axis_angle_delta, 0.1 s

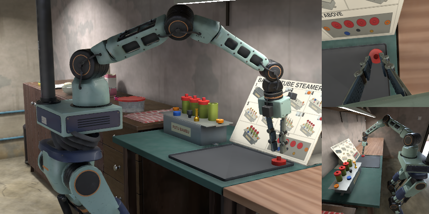R 570 -385 851, 20 3 -98, 15 -99 0, 25. Base. Camera -650 -1540 1283, 53 83 -17, 84 -54 -1

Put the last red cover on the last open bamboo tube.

position: 0.0 0.0 -0.8; rotation: -0.97 -0.01 -0.23 0.1
base: 0.0 0.0 0.0
